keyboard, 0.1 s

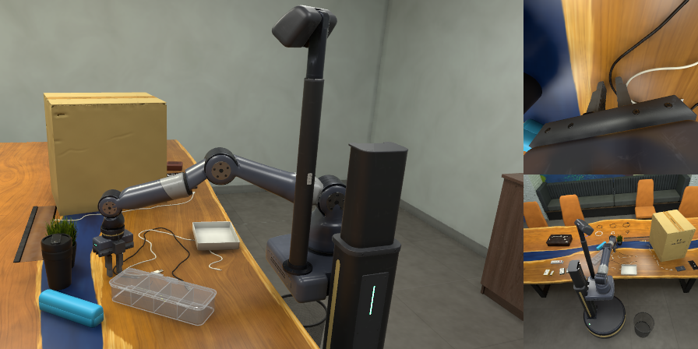R -414 719 1244, 0 100 0, 71 0 70, 20. Camera 1491, 2 29 96, 100 -6 0

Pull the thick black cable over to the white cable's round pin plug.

> a1 r3 x3
